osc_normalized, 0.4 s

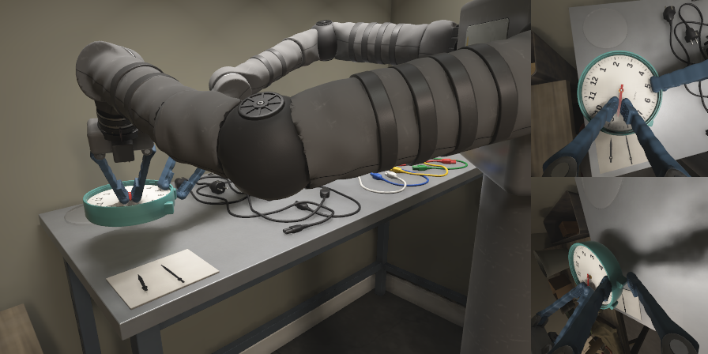R 665 -51 103, 42 48 -77, -51 -58 -64, 30. L 710 48 122, 23 -38 -89, -87 -49 -1, 5. Camera 326 694 361, 18 -94 -29, -98 -17 -4

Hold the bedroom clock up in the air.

[0.000, 0.000, 0.000, 0.000, 0.000, 0.000, 0.57, 0.000, -0.002, 0.000, 0.000, 0.000, 0.000, 0.68]
